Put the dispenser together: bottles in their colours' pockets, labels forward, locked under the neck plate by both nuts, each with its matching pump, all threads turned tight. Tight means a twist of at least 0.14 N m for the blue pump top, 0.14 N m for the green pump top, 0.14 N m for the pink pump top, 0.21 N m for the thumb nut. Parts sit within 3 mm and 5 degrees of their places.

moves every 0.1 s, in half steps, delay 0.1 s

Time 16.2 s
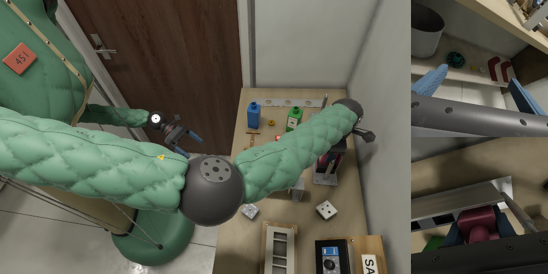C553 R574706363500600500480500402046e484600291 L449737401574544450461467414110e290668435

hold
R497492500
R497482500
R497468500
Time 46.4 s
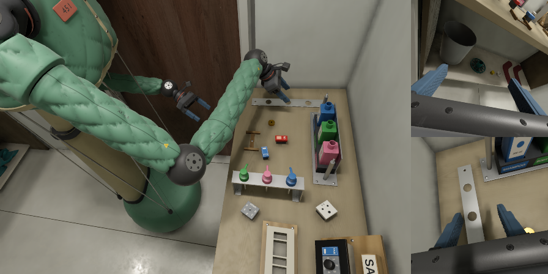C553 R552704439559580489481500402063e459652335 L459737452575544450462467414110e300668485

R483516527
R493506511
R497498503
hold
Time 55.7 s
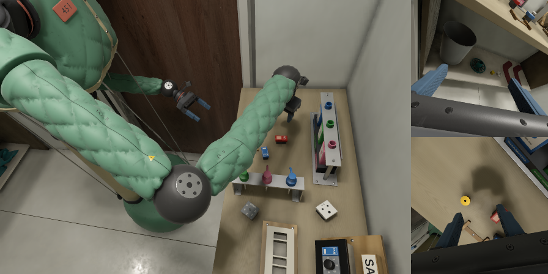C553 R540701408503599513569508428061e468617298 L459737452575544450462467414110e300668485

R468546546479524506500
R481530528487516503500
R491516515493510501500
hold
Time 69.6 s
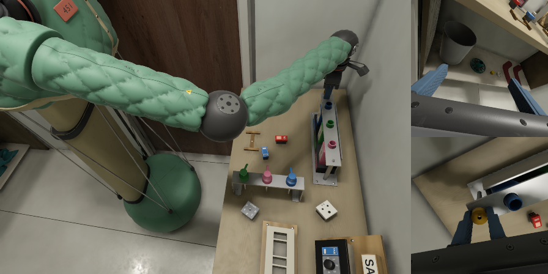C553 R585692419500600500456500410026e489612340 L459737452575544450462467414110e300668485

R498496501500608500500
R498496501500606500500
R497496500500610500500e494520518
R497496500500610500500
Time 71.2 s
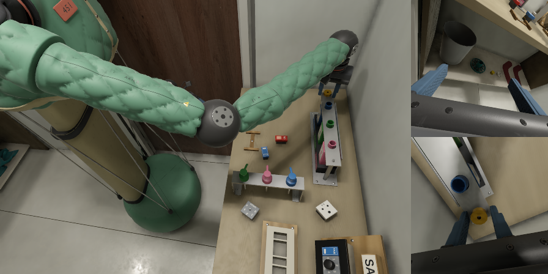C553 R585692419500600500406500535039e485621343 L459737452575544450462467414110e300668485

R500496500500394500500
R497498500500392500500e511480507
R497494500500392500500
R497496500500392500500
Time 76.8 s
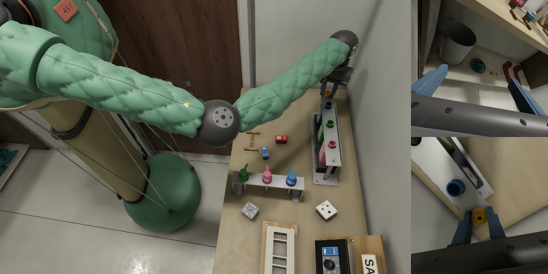C553 R585692419499600500419500558026e485622343 L459737452575544450462467414110e300668485

hold
hold
R498496501502492499513
R498496501502478499500e507488505
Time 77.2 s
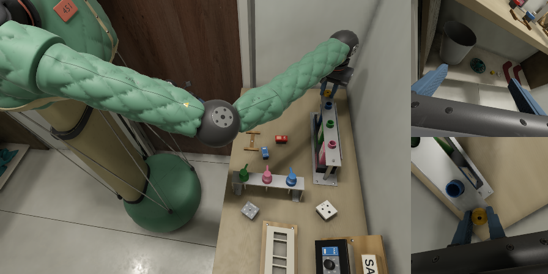C553 R585692419499600500419500558026e485622344 L459737452575544450462467414110e300668485

R498496501500444500500
R498494501500412500500
R497496500500396500500e513478503
R497496500500392500500
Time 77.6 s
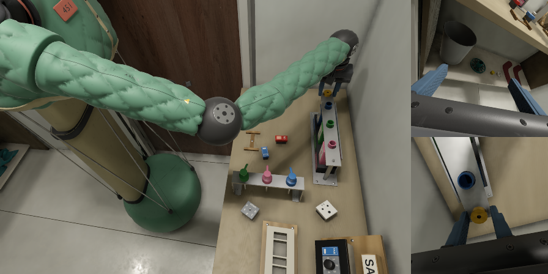C553 R585692420499600500401499516039e486619343 L459737452575544450462467414110e300668485

R499496498500392500500
R497496500500390500500e511480504
R497496500500394500500
R497496500500392500500
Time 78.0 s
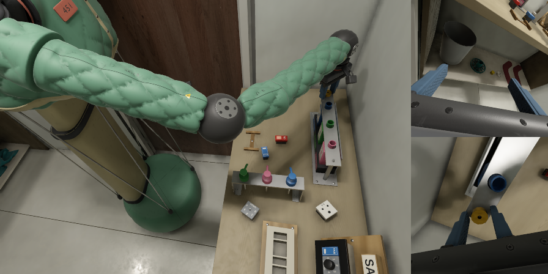C553 R585692419500600499418500443039e488615341 L459737452575544450462467414110e300668485

R497496500501392502500e509482508
R497498500501392502500
R498496501500390500500
R497496500500392500500e509484508
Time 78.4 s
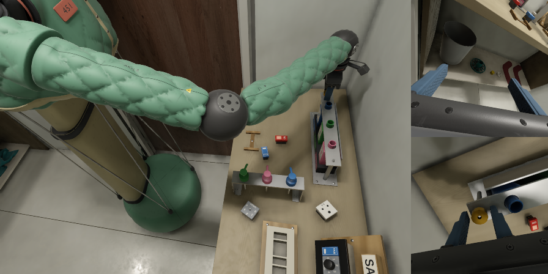C553 R585692419500600500481500402039e489611340 L459737452575544450462467414110e300668485

R497494500500392500500
R499496498500392500500
R497498500500390500500e509486511
R497496500500392500500
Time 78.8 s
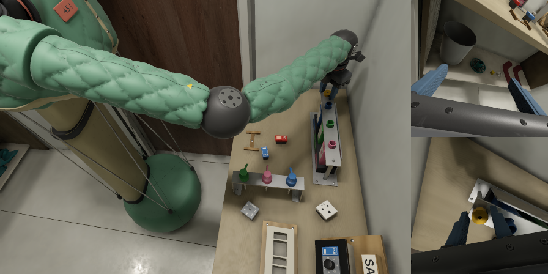C553 R585692419500600500555500416039e491608340 L459737452575544450462467414110e300668485

R497494500500392500500
R497498500501392502500e507488512
R499496498500390500500
R499496498500392500500
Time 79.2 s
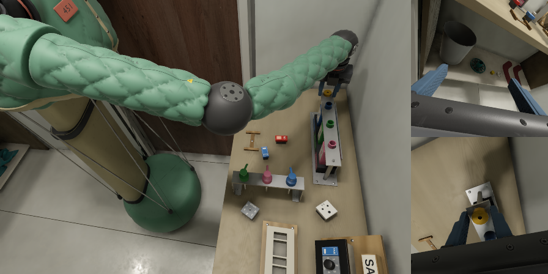C553 R585692419500600500598500479039e492605339 L459737452575544450462467414110e300668485

R497496500500394500500e506492513
R497496500500392500500
R498496501500392500500
R496498501500398500500e506496513
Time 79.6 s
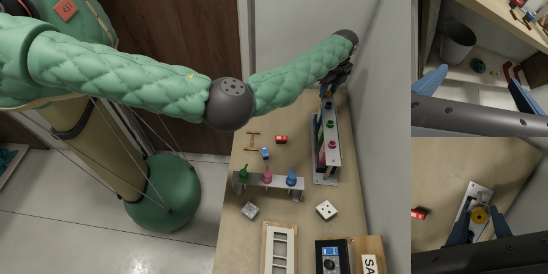C553 R585691419500600500585500553039e493602339 L459737452575544450462467414110e300668485

R497496500500434500500
hold
hold
hold
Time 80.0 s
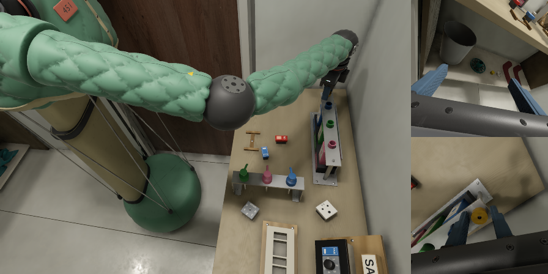C553 R585692419500600500558500581039e493601339 L459737452575544450462467414110e300668485

R498496501500508500482
R498498501500522500500
R497498500500554500500e500504510
R497496500500586500500
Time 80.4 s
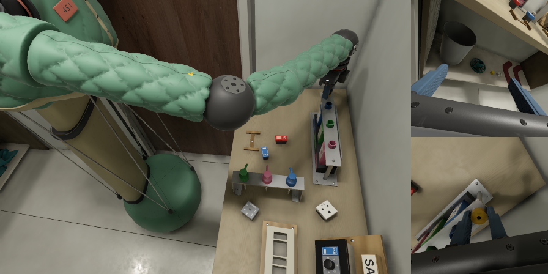C553 R585692419499600500567501574027e493601340 L459737452575544450462467414110e300668485

R497496500500604500500
R498496501500608500500
R497496500499610498500e496514511
R497496500499610498490
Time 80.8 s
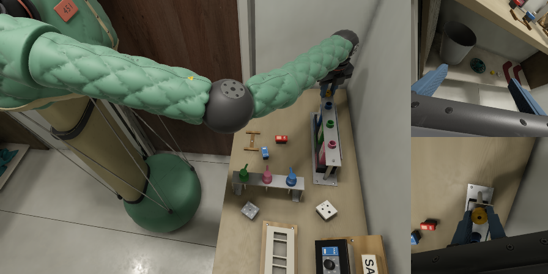C553 R585692419499600500599501510026e492603339 L459737452575544450462467414110e300668485

R497496500500608500500
R497496500500608500500e497514513
R497496500500608500500
R497496500500608500500
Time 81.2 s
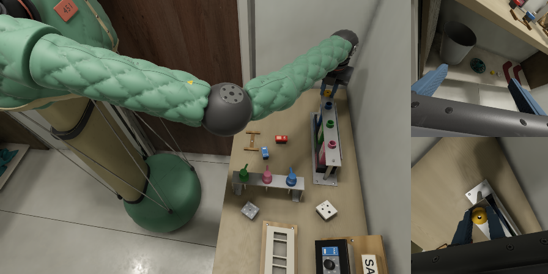C553 R585692419500600500578500438026e491606340 L459737452575544450462467414110e300668485

R497496500500608500500e496516514
R497496500500608500500
R497496500500608500500
R497496500500610500500e496516514
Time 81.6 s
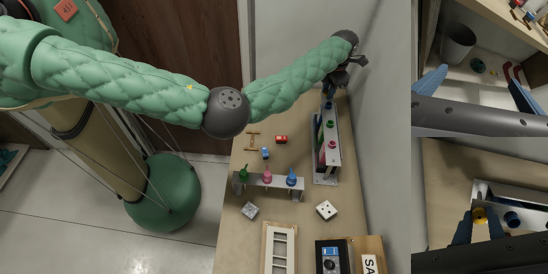C553 R585692419499600500512500401026e490609340 L459737452575544450462467414110e300668485

R497496500499606498500
R497496500499608498500
R497496503500610500500e495518517
R497496503500608500500
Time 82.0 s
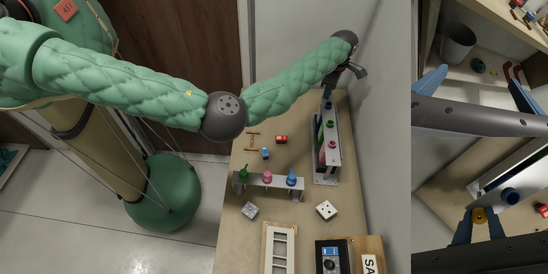C553 R585692419500600500439500421026e489613340 L459737452575544450462467414110e300668485

R497496503500606500500
R498496501500608500500e494520518
R498496501500606500500
R498496501500608500500
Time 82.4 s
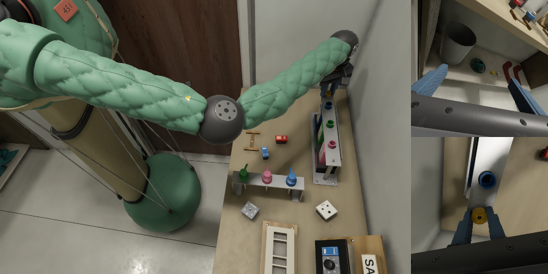C553 R585692419500600500401500485026e487616341 L459737452575544450462467414110e300668485

R498496501500608500500e495518519
R498496501500602500500
R498496501500564500500
R498496501500526500500
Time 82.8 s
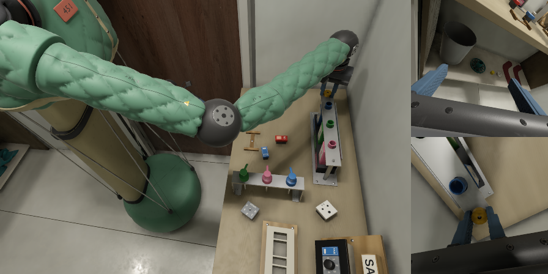C553 R585692419500600500416500555026e485621343 L459737452575544450462467414110e300668485

hold
hold
R498496501500490500513
R498496501500476500500
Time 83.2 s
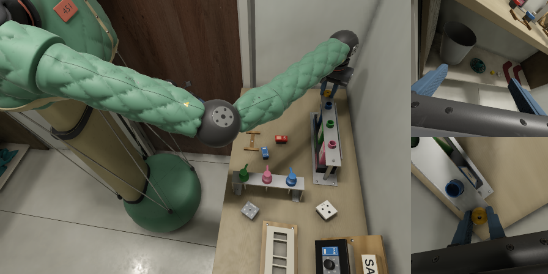C553 R585692419500600500419500559026e485622343 L459737452575544450462467414110e300668485

R498496501500444500500e508484506
R497496500500412500500
R497496500500396500500e511476501
R497498500500394500500
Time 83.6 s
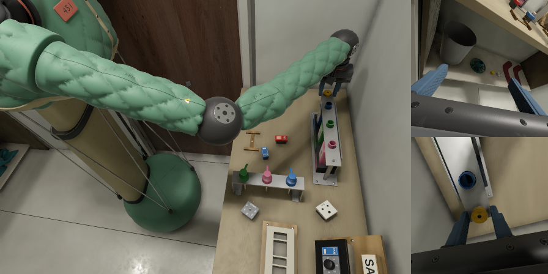C553 R585692419500600500401500517039e486619343 L459737452575544450462467414110e300668485

R499494498500392500500
R497496500500392500500e511476504
R497496500500392500500
R497496500500392500500
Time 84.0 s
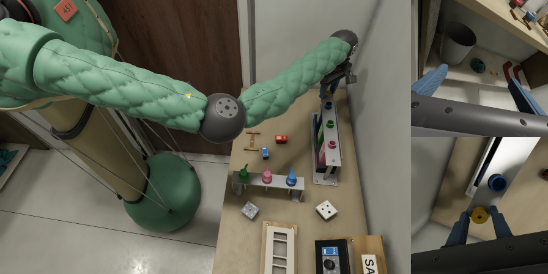C553 R585692419500600499418500443039e488615341 L459737452575544450462467414110e300668485

R497496500501392502500
R497496500501392502500e509482508
R497496500500392500500
R497496500500394500500
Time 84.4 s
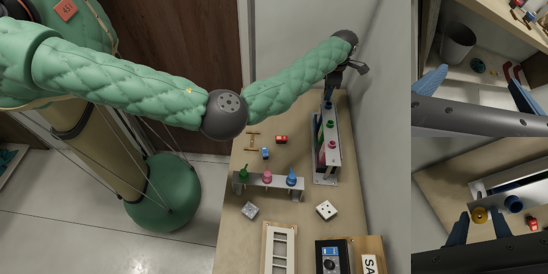C553 R585692419500600500481500402039e489611340 L459737452575544450462467414110e300668485

R497498500500392500500e509486511
R498496501500392500500
R497496500500392500500
R497496500500392500500e508488509
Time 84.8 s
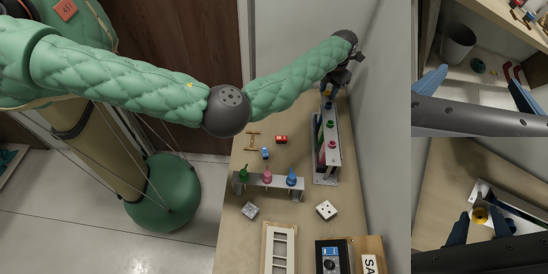C553 R585692419500600500555500416039e491608340 L459737452575544450462467414110e300668485

R499496498500392500500
R497496500500392500500
R497498500500392500500e507488512
R497496500500392500500
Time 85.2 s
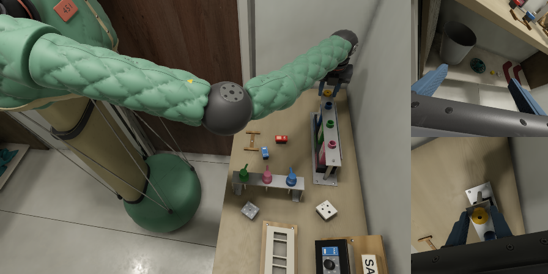C553 R585692419500600500598500479039e492605339 L459737452575544450462467414110e300668485

R500494500500392500500
R497498500500392500500e506494513
R497496500500392500500
R497496500500398500500
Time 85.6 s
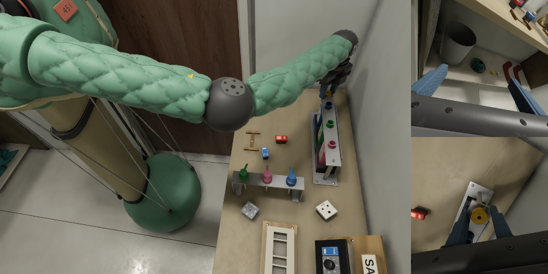C553 R585692419500600500585500553039e493602339 L459737452575544450462467414110e300668485

R497498500500434500500
hold
hold
hold
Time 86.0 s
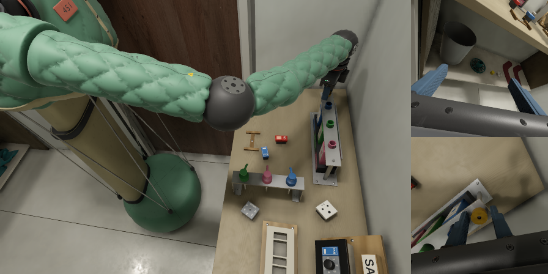C553 R585692419500600500558500581039e493601339 L459737452575544450462467414110e300668485

R497496500500508500482e504498512
R497496500500522500500
R497494500500554500500
R497496500500588500500
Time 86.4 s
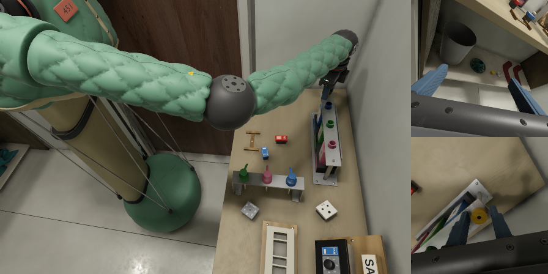C553 R585692419500600500567500574028e493601339 L459737452575544450462467414110e300668485

R497496500500604500500e497512513
R497496500500610500500
R497496500500610500500
R497496500500608500490e497516513
